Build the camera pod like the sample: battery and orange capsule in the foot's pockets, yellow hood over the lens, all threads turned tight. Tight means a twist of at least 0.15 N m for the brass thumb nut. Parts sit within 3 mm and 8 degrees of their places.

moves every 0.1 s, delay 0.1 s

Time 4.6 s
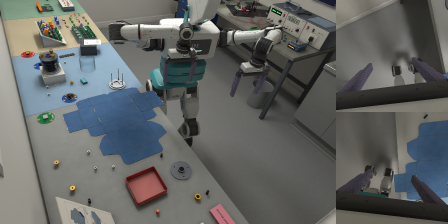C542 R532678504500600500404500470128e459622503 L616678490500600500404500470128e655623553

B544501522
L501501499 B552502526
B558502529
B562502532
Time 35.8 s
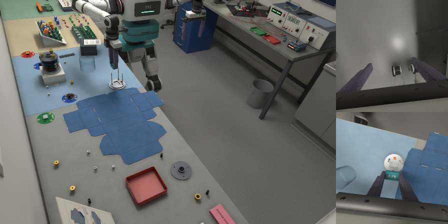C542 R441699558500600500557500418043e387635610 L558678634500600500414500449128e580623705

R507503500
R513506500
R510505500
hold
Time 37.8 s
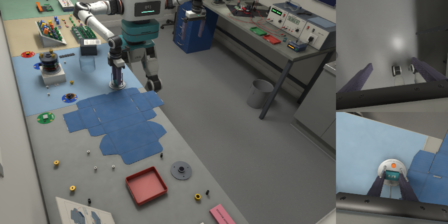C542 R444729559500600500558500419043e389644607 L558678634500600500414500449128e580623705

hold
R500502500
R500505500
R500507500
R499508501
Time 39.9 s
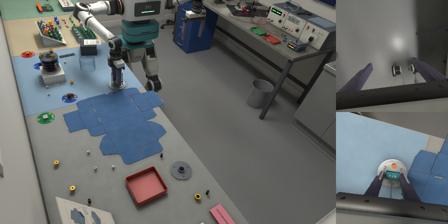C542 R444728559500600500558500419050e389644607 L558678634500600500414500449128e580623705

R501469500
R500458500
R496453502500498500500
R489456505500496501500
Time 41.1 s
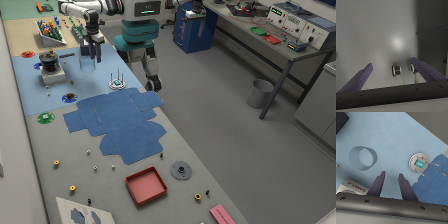C542 R407700573501600500584499445033e357650628 L558678634500600500414500449128e580623705

R452500521500487501500
R453501520501488501500
R459502517501489501500
R466502514501491501500e490515520
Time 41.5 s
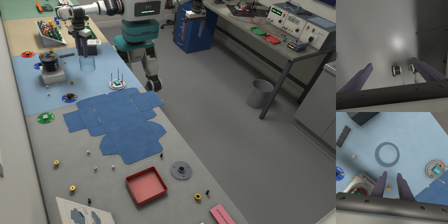C542 R387701581501600500592499462033e349664639 L558678634500600500414500449128e580623705

R469502513501492501500e490505521
R463502516500491501500e489502526
R456502519500489501500e488502532
R453503520500487501500e489501534
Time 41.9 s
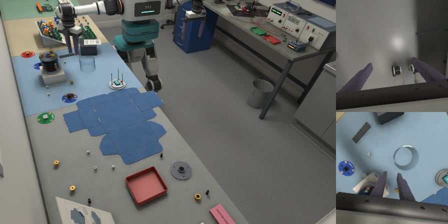C542 R370702588500600500597500475033e344666651 L558678634500600500414500449128e580623705

R453504520500487500500e491498533
R453505521501487500500e492493534
R452505521500487501500e494488532
R453505520500487501500e495482532
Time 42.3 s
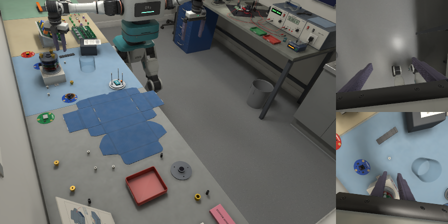C542 R348704596500600500600500495033e340664665 L558678634500600500414500449128e580624705

R453506520500487500500e498476530 Le501500500
R452507521500487500500e500474527
R453507520500487501500e502475523
R453508520500487501500e502484516
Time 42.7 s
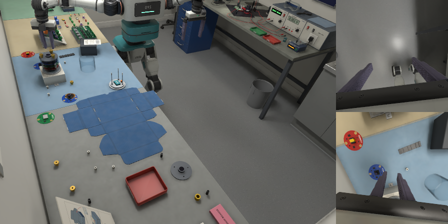C542 R327707604501600500599499515033e339653677 L558679634500600500414500449128e580624704

R453508520500487501500e501495510
R453511520500487500500e500502504
R453512520500487500500
R454514520500487501500
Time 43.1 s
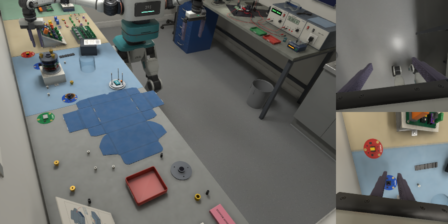C542 R306711612501600500594499534033e339652679 L558678634500600500414500449128e580624704

R455516520500487501500
R458520517500491501500
R463524515500496501500
R475522510
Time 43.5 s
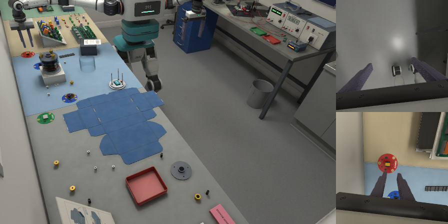C542 R287720620501600500589499546033e339654673 L558678634500600500414500449128e580624704

R487518505
R496511501
hold
R500500499
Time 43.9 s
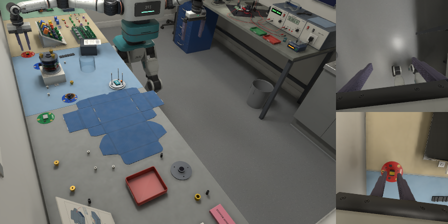C542 R284725621500600500589500546033e339656672 L558678634500600500414500449128e580624704

hold
hold
R500504500500499500500
R501509500500498500500
R501513500500497500500
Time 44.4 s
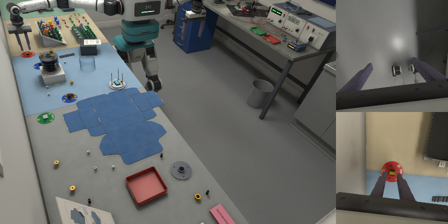C542 R284726621500600500588500547033e339657672 L558678634500600500414500449128e580624704

R500515500500497500500e499509501
R500514501e500509500
R500511500e501506501
R500506500
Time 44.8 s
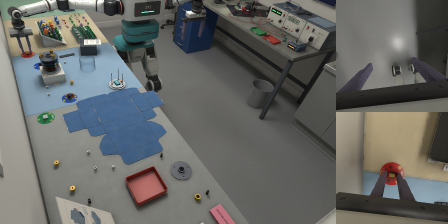C542 R284732621500600500587500550033e339660672 L558678634500600500414500449128e580624704

R500502500
hold
R500500500500500500467
hold
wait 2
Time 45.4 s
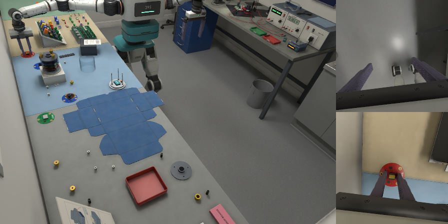C542 R284733621500600500587500549033e339661672 L558678634500600500414500449128e580624704

hold
hold
hold
hold
R500492500
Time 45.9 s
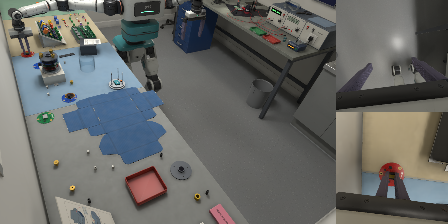C542 R284733621500600500587500549017e339661672 L558678634500600500414500449128e580624704

R501482500
R507469497500499500500
R514459494
R525459489500499500500
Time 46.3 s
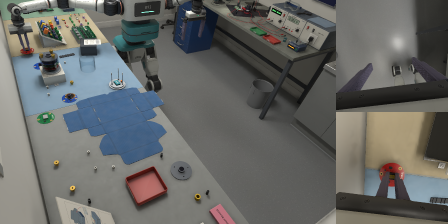C542 R287720620500600500586500550017e339655674 L558678634500600500414500449128e580624704

R536465485e501490514
R543472482500499499500
R545478480500499499500
R547482480500499499500
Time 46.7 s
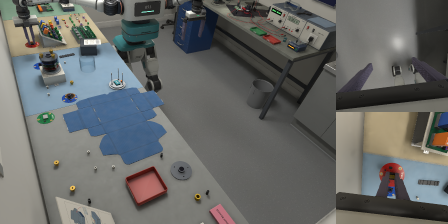C542 R305707613499600500586501552017e339650679 L558678634500600500414500449128e580623704

R549484479500499499500
R549486479500499499500e502487496
R549488479500499499500e502487493
R550489479500499499500
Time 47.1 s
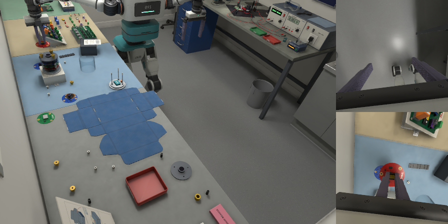C542 R326701605499600500585501553017e340646678 L558679634500600500414500449128e580624704

R550490478500499499500e502489486
R550492478500499499500
R550493479500499499500
R549494479500499499500
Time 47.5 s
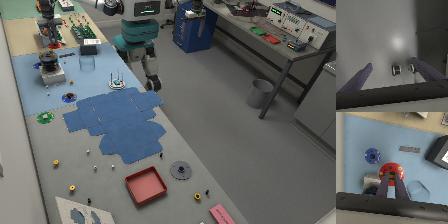C542 R349697596499600500584500554017e341643670 L558678634500600500414500449128e580624704

R550495479500499499500
R550496478e505500469
R550496478499498500500
R550497479
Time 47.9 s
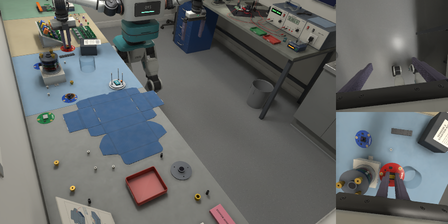C542 R371695588499600500583501556017e344644655 L558678634500600500414500449128e580624704

R548498479500499499500e511526455
R540499482
R533499486
R529500488500499500500
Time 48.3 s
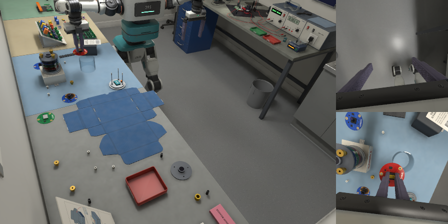C542 R390694581500600501583500556017e350655638 L558678634500600500414500449128e580624704

R525500489e514516475
R519500491e511504484 Le500498500
R516500493e508499489
R516499493e508499489 Le499499500
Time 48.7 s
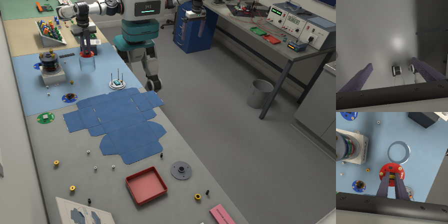C542 R399694577500600500582500557017e356658629 L558678634500600500414500449128e580623704

R515500494499499500500
R515500494
R516501493
R527502488e518500480 Le499500500
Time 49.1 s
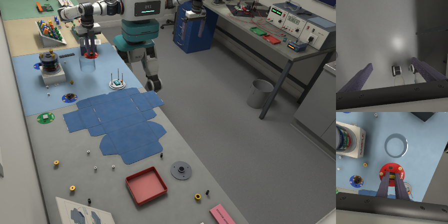C542 R406694574500600500582500558017e360659624 L558678634500600500414500449128e580623705

R541503482500499500500e528500472
R548505480500499500500e533497470 Le500501500
R547509481e531493476
R534509485e523493484
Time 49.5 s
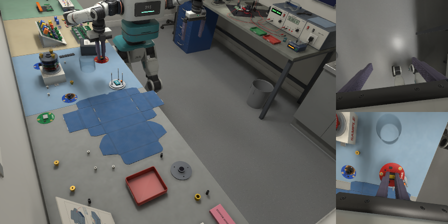C542 R426696567499600501581500558017e374658613 L558678634500600500414500449128e580623705

R520510491
R509507496
R503503499
hold
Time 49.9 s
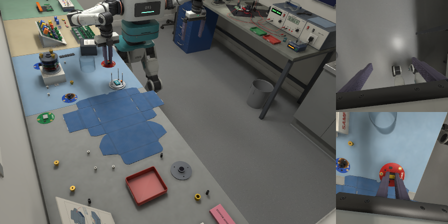C542 R432699565500600500581500558017e378657610 L558678634500600500414500449128e579623705

hold
R506501497
R514502493
R524506488
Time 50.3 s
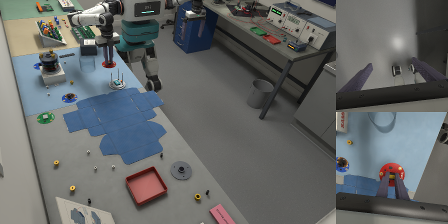C542 R435700564500600500581500558017e380657609 L558678634500600500414500449128e579623705

R529510485
R523512488
R513512494
R505509498
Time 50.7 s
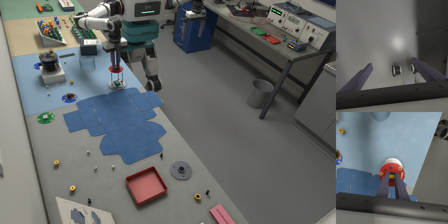C542 R444705559500600500581500558017e389658605 L558678634500600500414500449128e579623705

R501505499
R500503500
R499503500
R500503500
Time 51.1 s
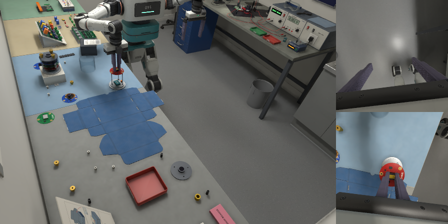C542 R445707559500600500581500558017e389659605 L558678634500600500414500449128e579623705

R500503500
hold
R500501500
hold
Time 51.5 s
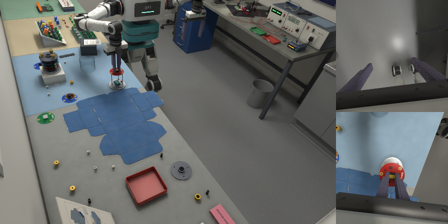C542 R445708559500600500581500558017e389660605 L558678634500600500414500449128e579623705

hold
R500506500
R500514500
R500524500
R500532500
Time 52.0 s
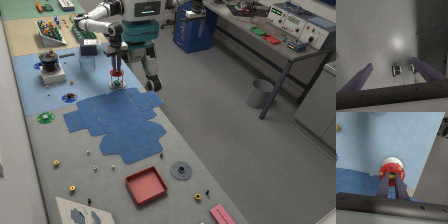C542 R445712559500600500581500559017e388662605 L558678634500600500414500449128e579623705

R499532500
R499526500
R500517500
R500509500500500500510
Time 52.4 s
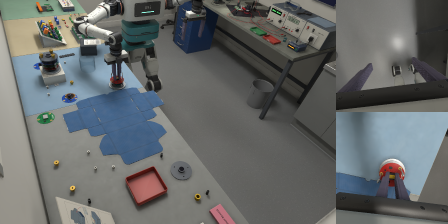C542 R445725559500600500581500558017e387666606 L558678634500600500414500449128e579623705

R500504500500500500507
hold
R500500500
hold
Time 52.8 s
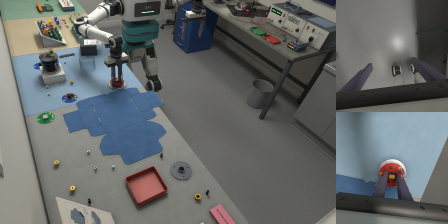C542 R445726559500600500581500558024e387666606 L558678634500600500414500449128e579623705

hold
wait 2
R500492500
R500483500
R500469500
